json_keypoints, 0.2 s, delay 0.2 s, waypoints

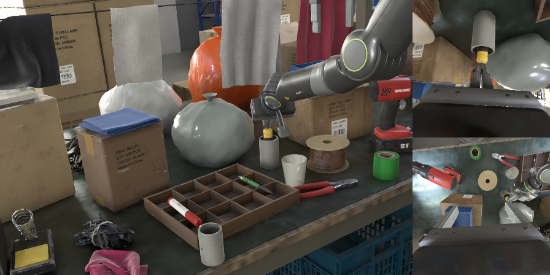R 599 39 1146, 0 0 -100, 0 100 0, 110. L 690 201 896, 70 -36 -62, 46 89 0, 5. Camera -281 950 1294, 82 -46 -33, -51 -85 -9
{"right": {"points": [599.0, 38.8, 1266.2, 598.6, -26.4, 1146.3, 598.8, 103.6, 1146.1]}, "left": {"points": [606.8, 244.1, 970.8, 696.0, 212.4, 896.1, 684.6, 190.4, 895.9]}}

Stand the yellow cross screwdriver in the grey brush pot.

{"right": {"points": [598.6, 38.0, 1266.1, 598.4, -27.1, 1146.2, 598.6, 102.9, 1146.1]}, "left": {"points": [607.2, 244.7, 970.7, 702.2, 224.9, 895.6, 678.3, 178.9, 895.2]}}
